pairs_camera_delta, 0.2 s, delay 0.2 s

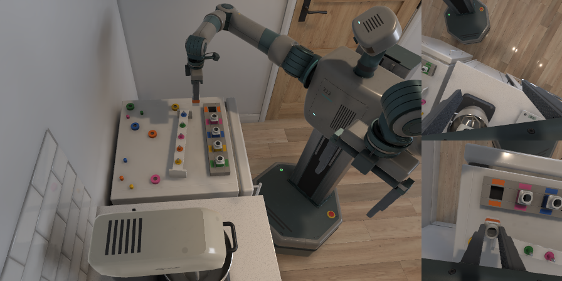R -68 -209 1365, -4 61 79, 11 79 -60, 27. L 303 108 673, -3 61 79, 64 62 -45, 128. Base. Camera 1940, 3 -61 -79

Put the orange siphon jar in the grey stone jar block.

R: position x=+76 y=+13 z=+27 rotation rx=+0.2 ry=+0.6 rz=-0.6 grip=-10 | L: position x=+0 y=+0 z=+0 rotation rx=+0.0 ry=-0.1 rz=+0.1 | base forward=+0 left=+0 turn_left=+0.0
